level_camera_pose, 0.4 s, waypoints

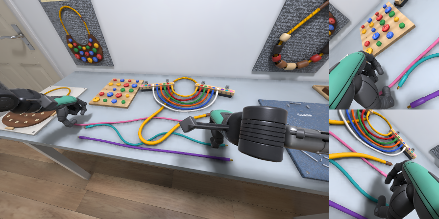R 137 334 219, 2 100 7, 17 -7 98, 16, tips 17 25 107, 17 68 108, 6 44 75, -10 41 66, -21 39 59. L -354 335 313, 0 100 0, -17 0 -99, 16, tips 17 -25 106, 17 -68 108, 6 -44 74, -10 -41 66, -21 -39 60. Base. Head 10 27. Camera 380, -4 69 72, 100 5 0
R534583305502600507517493598016t500500500i500500500m500500500r500500500l500500500 L411584328500600500483500401016t500500500i500500500m500500500r500500500l500500500 B500500500 E500500

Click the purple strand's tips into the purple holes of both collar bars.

R534584304502600507516493598016m500499500 L411584328499600500483500401016t500500501l501500499 B423466500
